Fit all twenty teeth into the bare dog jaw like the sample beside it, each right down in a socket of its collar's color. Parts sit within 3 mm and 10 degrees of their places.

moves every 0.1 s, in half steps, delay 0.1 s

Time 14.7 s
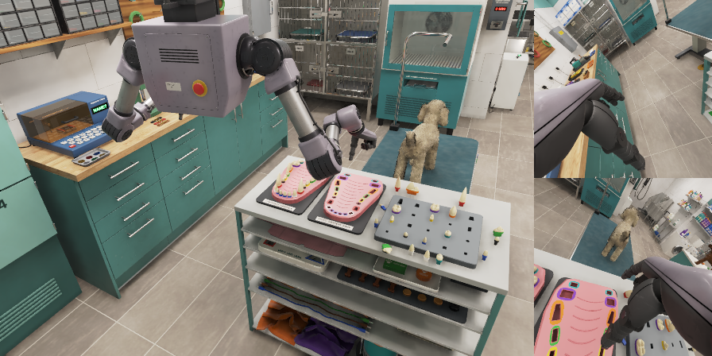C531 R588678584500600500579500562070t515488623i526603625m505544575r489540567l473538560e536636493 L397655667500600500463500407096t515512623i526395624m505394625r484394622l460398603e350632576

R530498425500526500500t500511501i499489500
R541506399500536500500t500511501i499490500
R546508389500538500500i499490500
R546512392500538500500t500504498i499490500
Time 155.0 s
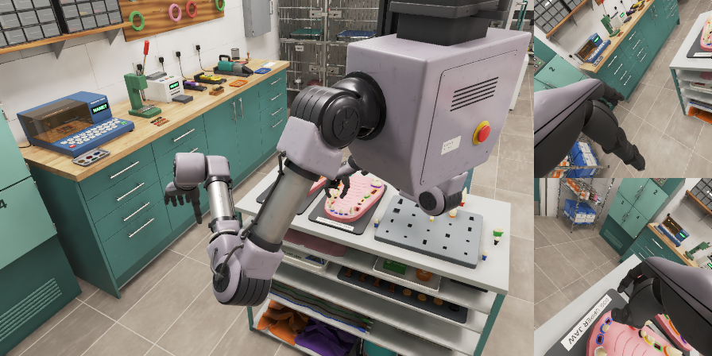C531 R554694535496600499404497526016t515525624i522568625m505544574r489540566l473538559e610647458 L435655468500600500551500414096t515512623i526395624m505394625r484394622l460398603e479632375

hold
hold
R510496497500492500500
R525494494500480500500
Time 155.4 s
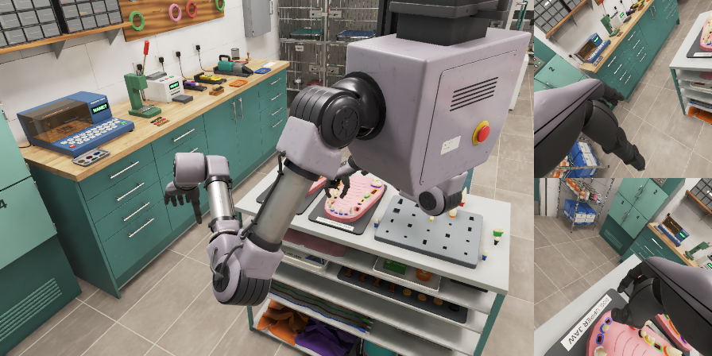C531 R555694535496600499403497526016t515525624i522568625m505544574r489540566l473538559e610647458 L436655468500600500551500414096t515512623i526395624m505394625r484394622l460398603e479632375

R552500490502462499500
R571510486500448497500
R580522482500440497500
R583530483499436498500
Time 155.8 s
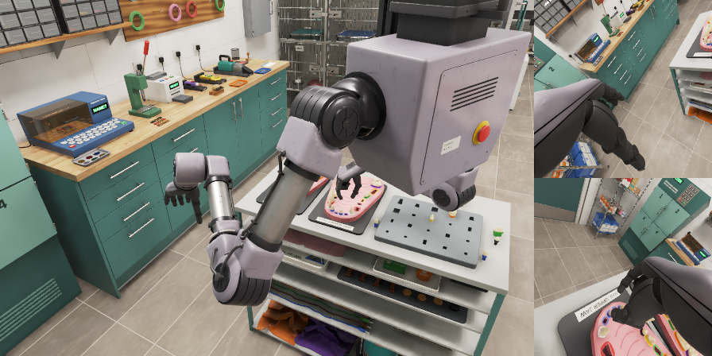C531 R567695533498600499400498495016t515525624i522568625m505544574r489540566l473538559e622647463 L436655467500600500551500414096t515512623i526395624m505394625r484394622l460398603e479632375

R585538481499436498500
R583546483502438499500
R576554483502442499500
R564556486502452499500
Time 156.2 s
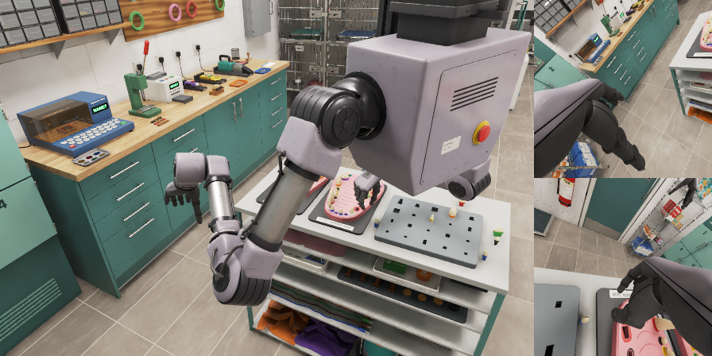C531 R585704529499600500414499450016t515525624i522568625m505544574r489540566l473538559e636644471 L436655467500600500551500414096t515512623i526395624m505394625r484394622l460398603e479632375

R541548493500468500500
R521538495499484498500
R506522498
hold
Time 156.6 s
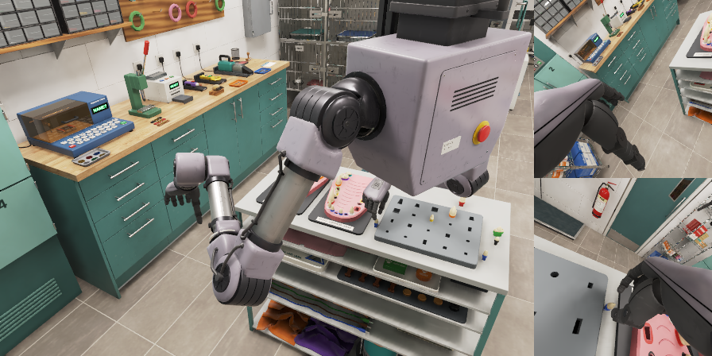C531 R593714527500600500426499433016t515525624i522568625m505544574r489540566l473538559e636644474 L436655467500600500551500414096t515512623i526395624m505394625r484394622l460398603e479632375

hold
hold
hold
R500510500500496500500t500503500i500498500
R498522501500494500500t500504500i500496500
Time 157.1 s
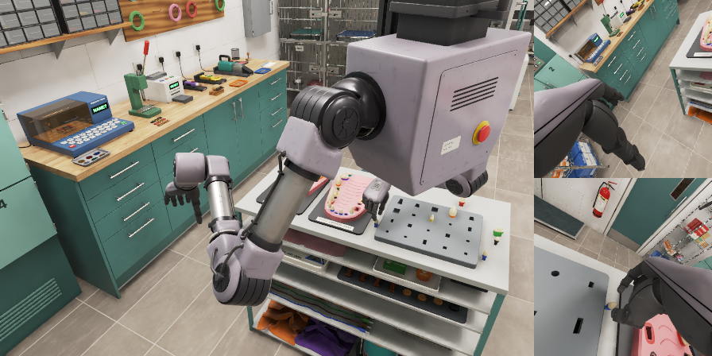C531 R593714527500600500426500433016t515525624i522568625m505544574r489540566l473538559e635644474 L436655467500600500551500414096t515512623i526395624m505394625r484394622l460398603e479632375

R497528502500496500500t500504500
R498528501502498499500t500504500i500496500
R501522502502498499500t500504500i500496500
R500514500i500496500
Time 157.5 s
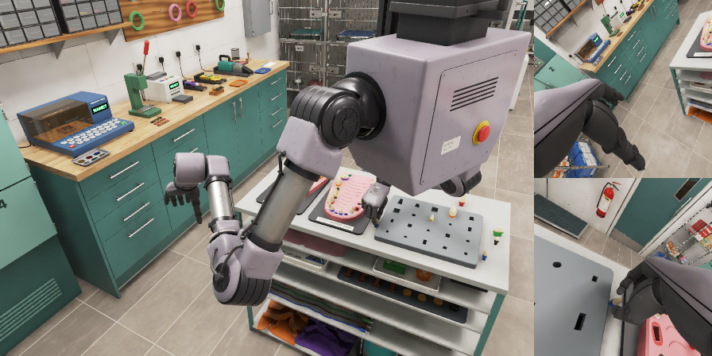C531 R593720527500600500428500431009t516530624i522564625m505544574r489540566l473538559e631644476 L436655467500600500551500414096t515512623i526395624m505394625r484394622l460398603e479632375

R500506500t500504500i500496500
R500502500t500504500i500496500
Rt500504500i500496500
Rt499500500i500499500
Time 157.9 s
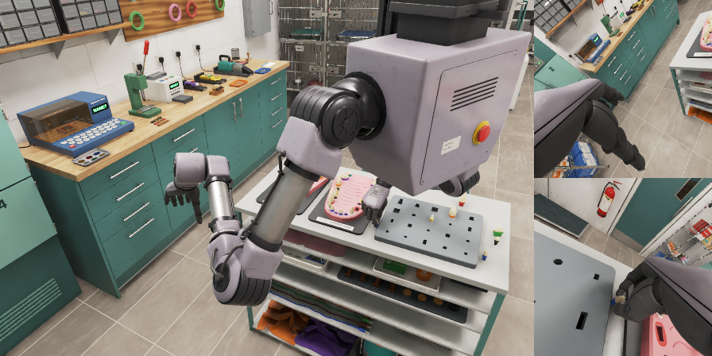C531 R593722527500600500428500431002t515534624i522559626m505544574r489540566l473538559e630644476 L436655467500600500551500414096t515512623i526395624m505394625r484394622l460398603e479632375

Rt500506498i499494498m500500499r500500499
R500498500t501512496i499488495m500500497r500500497l500500498
R500484500t502517494i499485493
R500464500m500500497r500500497l500500498
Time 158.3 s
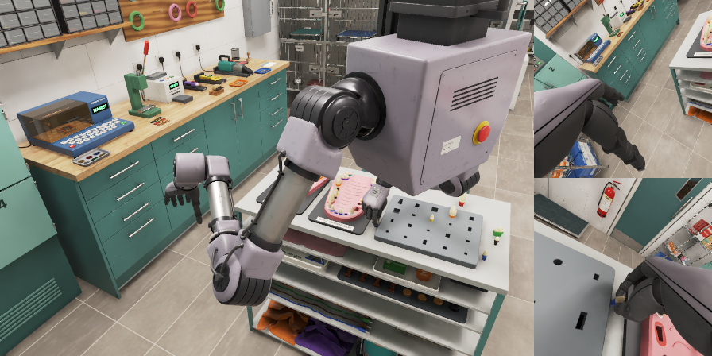C531 R592721527500600500428500431000t514535624i521557625m505544572r489540564l473538558e630644476 L436655467500600500551500414096t515512623i526395624m505394625r484394622l460398603e479632375

R500438500t504516494i499485494m500500497r500500497l500500498
R496422501498502501500m500500497l500500498
R472434512498506501500t505515495m500500497r500500497l500500498
R444454525498512501500
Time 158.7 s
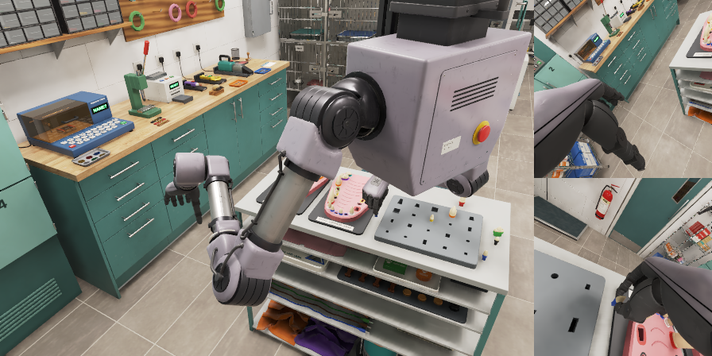C531 R592707528500600500427500431000t513537623i521557625m505544568r489540561l473538555e636644474 L436655467500600500551500414096t515512623i526395624m505394625r484394622l460398603e479632375

R412476538497518502500m500500497r500501497l500501498
R393492546494522502500
R385498549496524501500t505515495m500500497r500501498l500501498
R393502546498524501500
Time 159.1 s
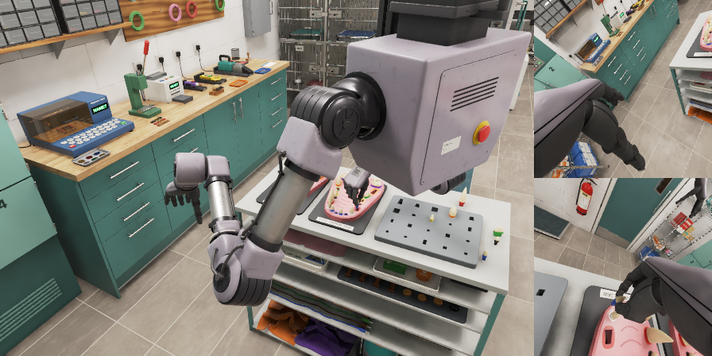C531 R572703536499600497418498442000t513536624i521557625m505544565r488541557l473539553e622644480 L436655467500600500551500414096t515512623i526395624m505394625r484394622l460398603e479632375

R422516531500518503500
R451530520500512503500m500501499r500501499l500501498
R480538509
R495534503
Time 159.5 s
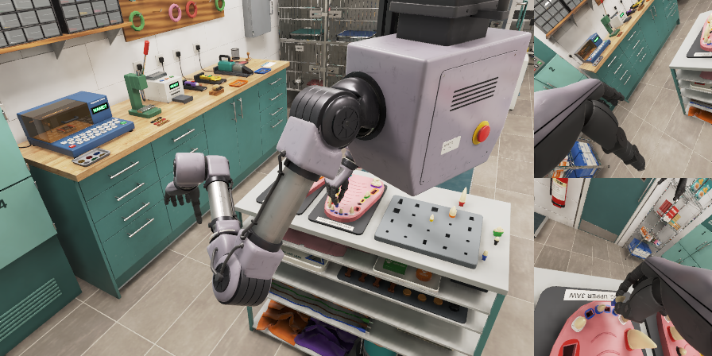C531 R557708542497600496412496452000t514536624i521557625m505544563r488542556l472540551e607642486 L436655467500600500551500414096t515512623i526395624m505394625r484394622l460398603e479632375

R502518499
R502508499
hold
R500500500
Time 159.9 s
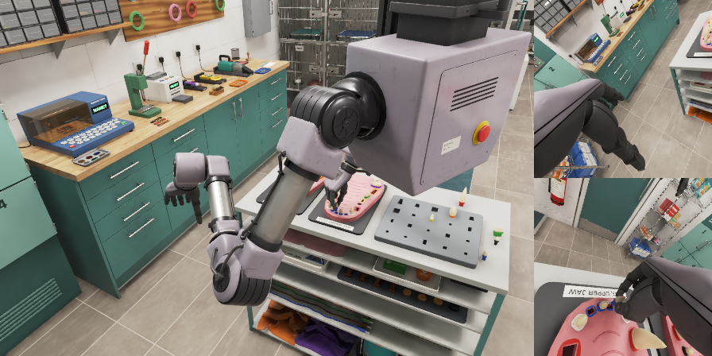C531 R557711543497600497412496452000t514536624i521557625m505545563r488543556l472540550e606641488 L436655467500600500551500414096t515512623i526395624m505394625r484394622l460398603e479632375

hold
hold
Rt506515495
hold
hold
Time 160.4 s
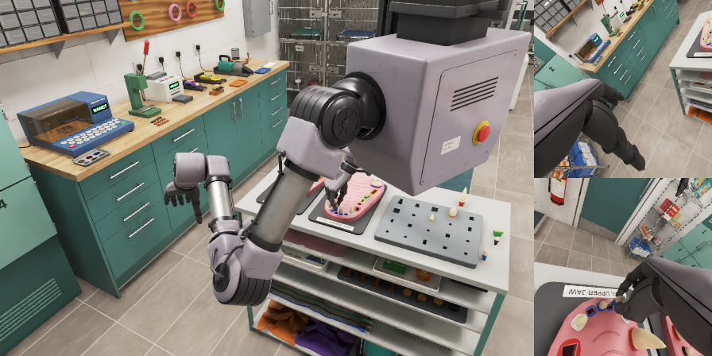C531 R557711543497600497412496452000t515536624i521557625m505545563r488543556l472540550e606641488 L436655467500600500551500414096t515512623i526395624m505394625r484394622l460398603e479632375

R503504500497502500500
R503508500496502498500
R501512502496502498500
R498516501
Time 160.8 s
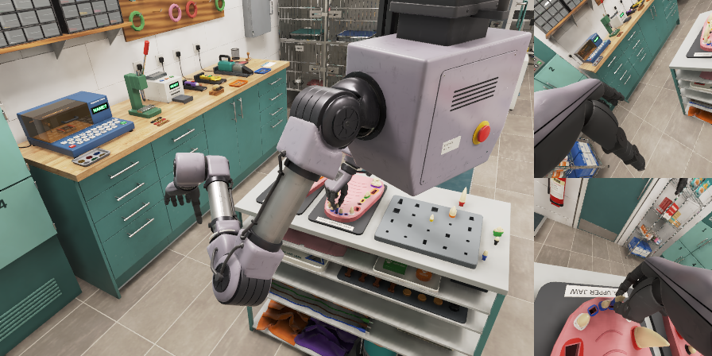C531 R557712543498600495412496453000t516536624i521557625m505545563r488543556l472540550e605641489 L436655467500600500551500414096t515512623i526395624m505394625r484394622l460398603e479632375

R500518500
R502516499
R500514500
R500510500
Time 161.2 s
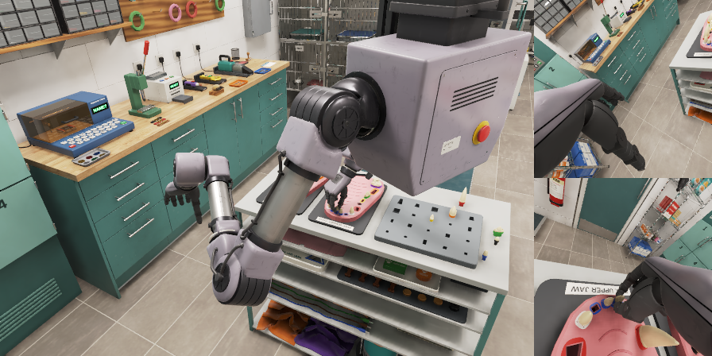C531 R557716543498600494411496454000t516536624i521557625m505545563r488543556l472540550e604640490 L436655467500600500551500414096t515512623i526395624m505394625r484394622l460398603e479632375

hold
R502502499
hold
hold
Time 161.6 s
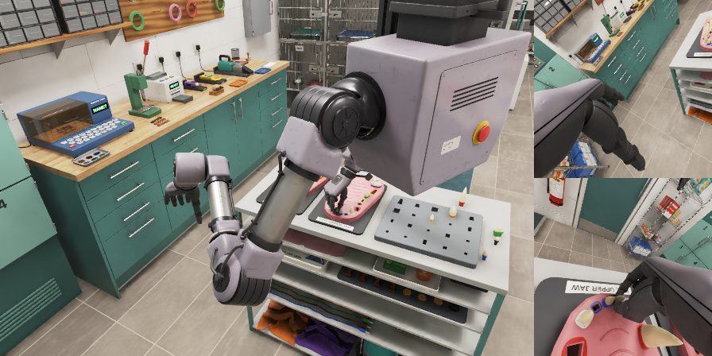C531 R557717543498600494411496454000t516536624i521557625m505545563r488543556l472540550e604640491 L436655468500600500551500414096t515512623i526395624m505394625r484394622l460398603e479632375

R500500500
hold
hold
Rt501508498i499492497
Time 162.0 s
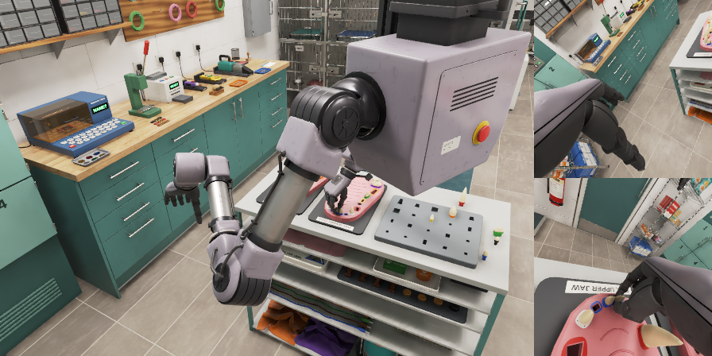C531 R557717543498600494411496454000t516536624i521557625m505545563r488543556l472540550e604640491 L436655468500600500551500414096t515512623i526395624m505394625r484394622l460398603e479632375

R500502500t500501500i500499500
Rt500499500i500501500
hold
Rt501499500i500501500
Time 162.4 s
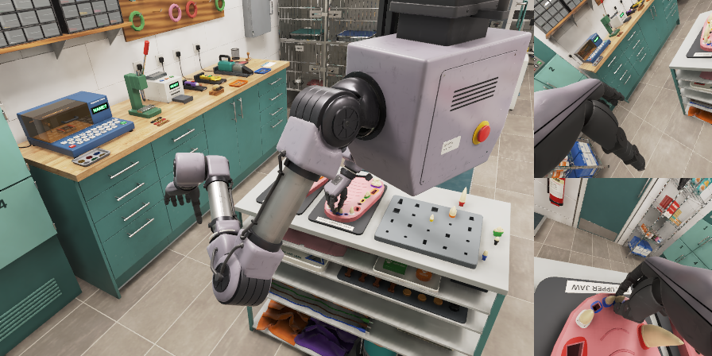C531 R557717543498600494411496454003t515534624i522559626m505545563r488543556l472540550e604640491 L436655467500600500551500414096t515512623i526395624m505394625r484394622l460398603e479632375

Rt501499500i500501500
Rt501495500i501505500m500500501
Rt500489500i501508500m500499505r500498505l500499504
R500498500t500488500i501508500m500500506r500499505l501498506
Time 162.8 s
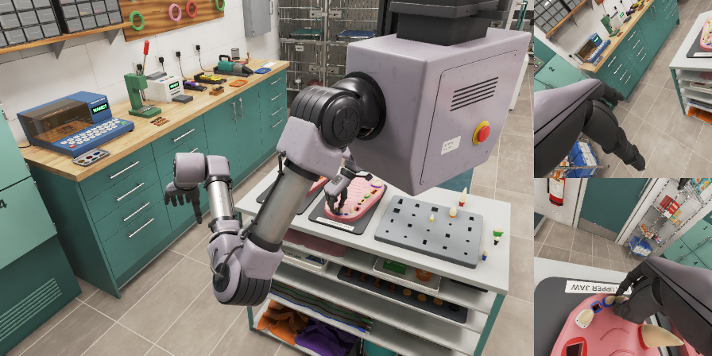C531 R557717543498600494411496454007t516531624i522563625m505545564r488542556l472540551e604640491 L436655467500600500551500414096t515512623i526395624m505394625r484394622l460398603e479632375

R500494500t499489500m500500506r500499505l501498507
R500482500t499497500m500500506r500499505
R504468499t499501500m500499505r500499505l500500503
R524454493500498500500t500503500
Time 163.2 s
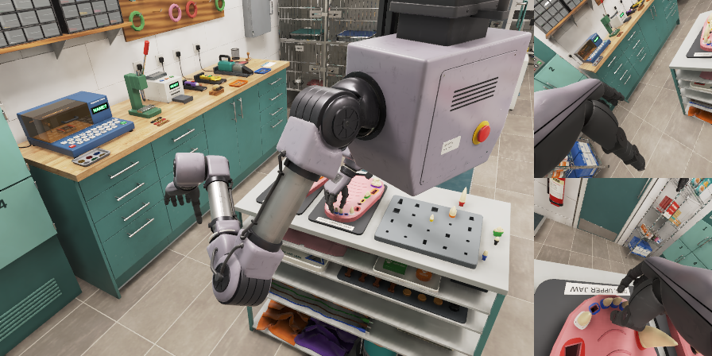C531 R557714543498600494411496454021t515521624i522569625m505544572r489540563l473538558e604640490 L436655467500600500551500414096t515512623i526395624m505394625r484394622l460398603e479632375

R550446487500494500500l500500501
R585462479500490500500
R612484472500486500500
R626498467499484498500
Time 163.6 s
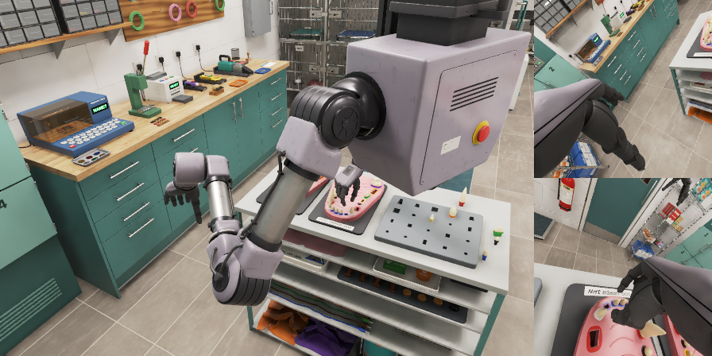C531 R570705539498600495414496449018t515523624i522569625m505543574r489540566l473538559e616643485 L436655468500600500551500414096t515512623i526395624m505394625r484394622l460398603e479632375

R631502466500482497500
R629502467502482499500
R626500467500484500500
R628500466500484500500
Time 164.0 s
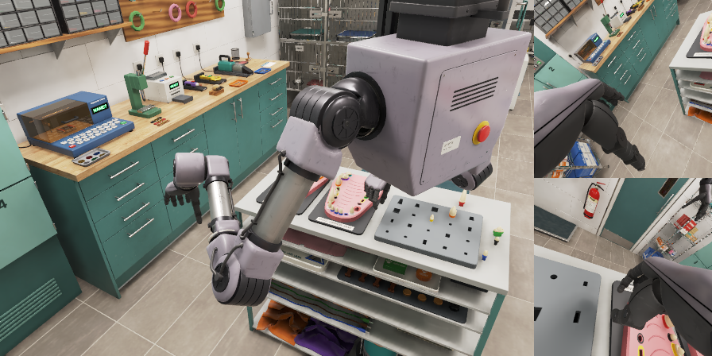C531 R598705532500600496421498438018t515523624i522569625m505543574r489540566l473538559e641641480 L436655467500600500551500414096t515512623i526395624m505394625r484394622l460398603e479632375

R626500467500484500500
R626502467500484500500
R627502468501484502500
R629500467503484500500
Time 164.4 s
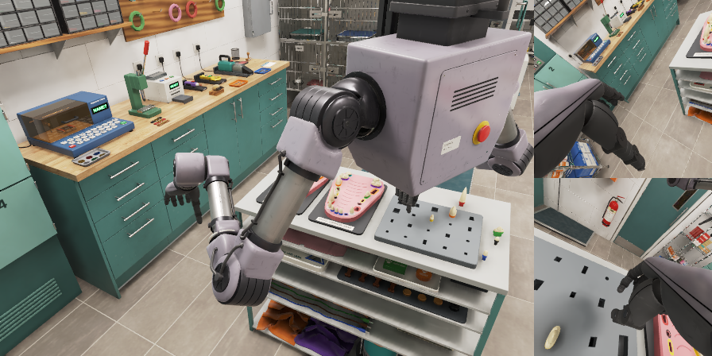C531 R626705525500600497429498429018t515523624i522569625m505543574r489540566l473538559e665630477 L436655467500600500551500414096t515512623i526395624m505394625r484394622l460398603e479632375

R631500466502484499500
R629500467500484500500
R624500468500484500500
R626500467502484499500
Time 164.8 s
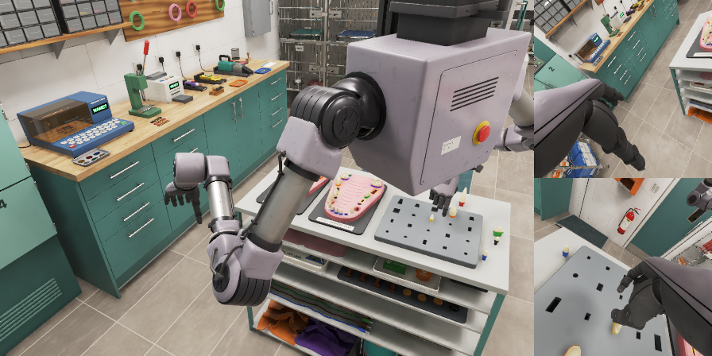C531 R654705517500600498439499421018t515523624i522569625m505543574r489540566l473538559e683612478 L436655467500600500551500414096t515512623i526395624m505394625r484394622l460398603e479632375

R628500466502484499500
R629500467500484500500
R624502468500484500500
R608516472502486499500
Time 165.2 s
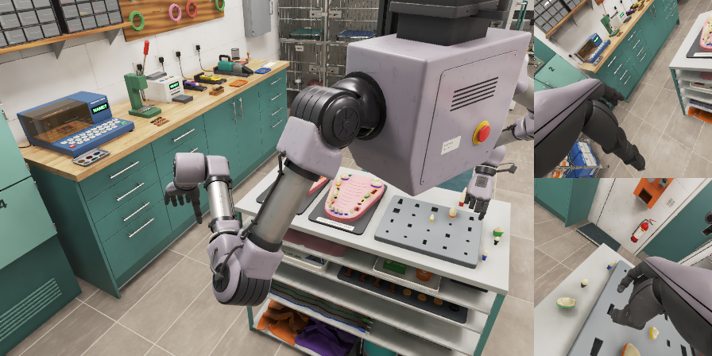C531 R682705510500600499448499414018t515523624i522569625m505543574r489540566l473538559e691599480 L436655467500600500551500414096t515512623i526395624m505394625r484394622l460398603e479632375

R590532475502488499500
R553538485500492500500
R518534494
R502520499
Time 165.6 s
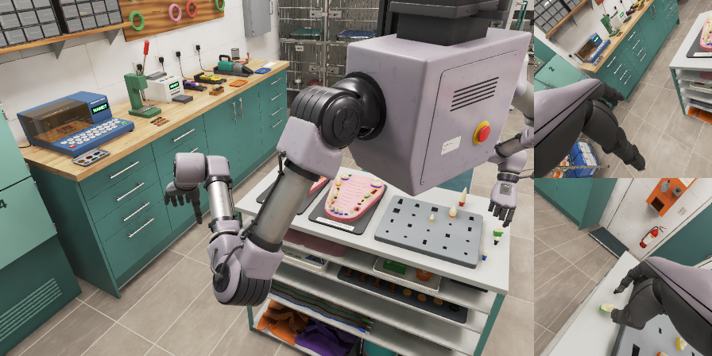C531 R699712506500600500455500411018t515523624i522569625m505543574r489540566l473538559e689604478 L436655467500600500551500414096t515512623i526395624m505394625r484394622l460398603e479632375

R497508500
hold
hold
hold
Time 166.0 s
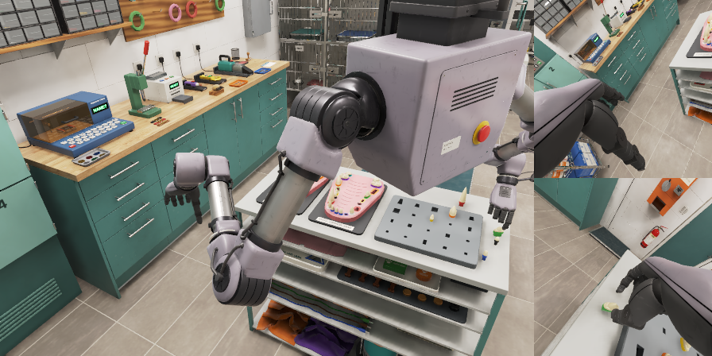C531 R698713506500600500455500411018t515523624i522569625m505543574r489540566l473538559e687608478 L436655467500600500551500414096t515512623i526395624m505394625r484394622l460398603e479632375

hold
R500512503500498500500t500502500i500497500
R497524502500496500500t500504500i500496500
R494532502i500496500
R497532502500498500500t500504500i500495500
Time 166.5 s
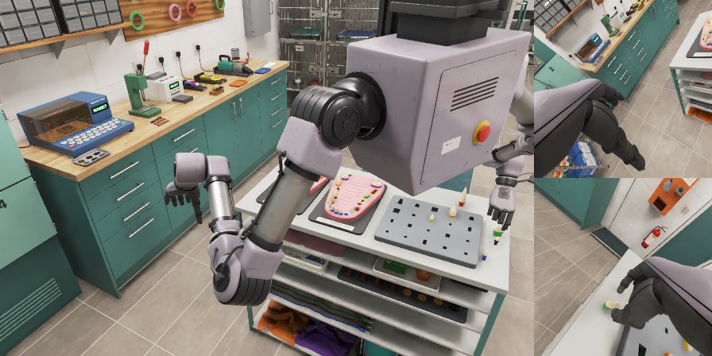C531 R698716506500600500456500410015t515525624i522567625m505543574r489540566l473538559e684611478 L436655467500600500551500414096t515512623i526395624m505394625r484394622l460398603e479632375

R498526501t500503500i500495500
R498516501t500503500i500495500
R500508500t500503500i500495500
Rt500503500i500495500
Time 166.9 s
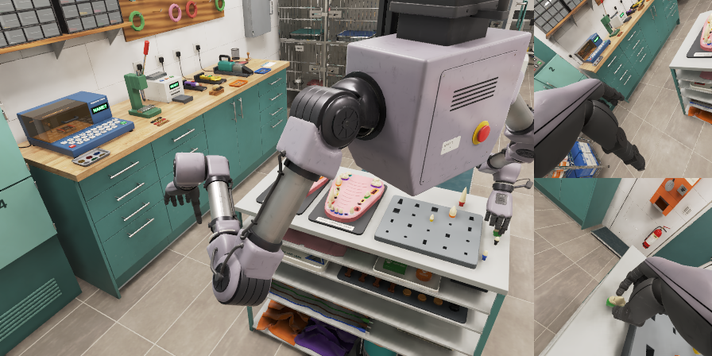C531 R698721506500600500457500410008t515529624i522561626m505543574r489540566l473538559e678618480 L436655467500600500551500414096t515512623i526395624m505394625r484394622l460398603e479632375

Rt500504500i500495500
Rt500501500i500498499
Rt500506498i499493497m500500499r500500499l500500499
R500498500t501513496i499487494m500500497r500500497l500500497
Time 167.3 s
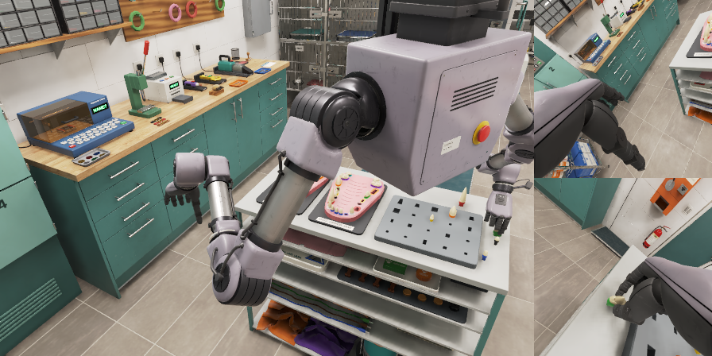C531 R698722506500600500457500410004t515531624i521558626m505543574r489540566l473538559e678618480 L436655467500600500551500414096t515512623i526395624m505394625r484394622l460398603e479632375

R500484500t502517494i499484493
R500466503m500500497r500500497l500500498
R485442513501506502500m500500497r500500497l500500498
R463426524501516502500t504515496m500500497l500500498
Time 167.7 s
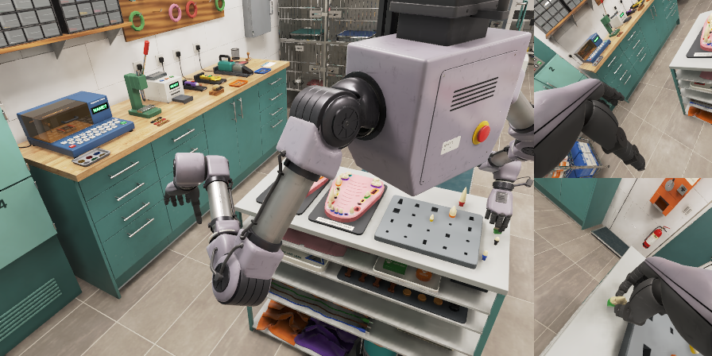C531 R698718507500600500457500410002t513533623i521556625m505543571r489540563l473538557e682614478 L436655467500600500551500414096t515512623i526395624m505394625r484394622l460398603e479632375

R430430540498526501500m500500497r500500497l500500498
R403448554498536501500
R390470563500542503500t505515495m500500497r500501497l500501498
R390488566500544503500
